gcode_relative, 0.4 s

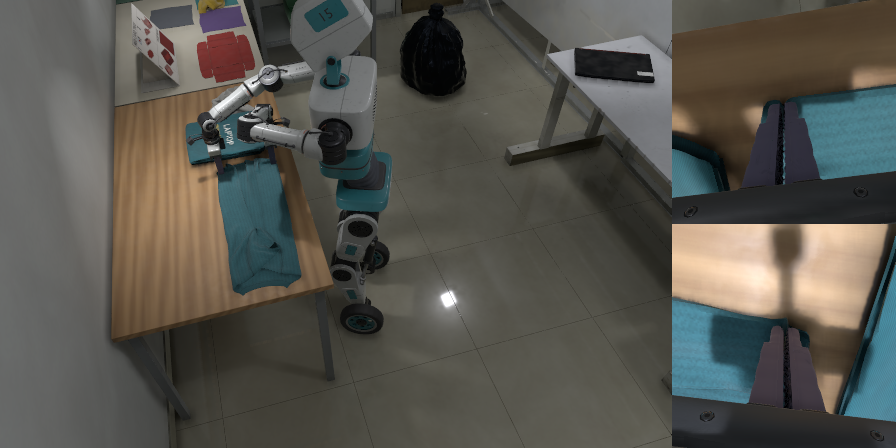R 589 -35 18, 0 0 -100, 38 -93 0, 3. L 380 -116 17, 0 0 -100, -38 93 0, 4. Base. Camera -207 1560 1580, 13 -65 -75, -99 -14 -5

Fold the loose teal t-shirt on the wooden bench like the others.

T1 G91 G1 X0.9 Y-1.6 Z21.9 A0.0 B0.0 C0.0 S0.0
T2 G91 G1 X-0.2 Y-1.9 Z23.8 A0.4 B-0.3 C-0.1 S0.0
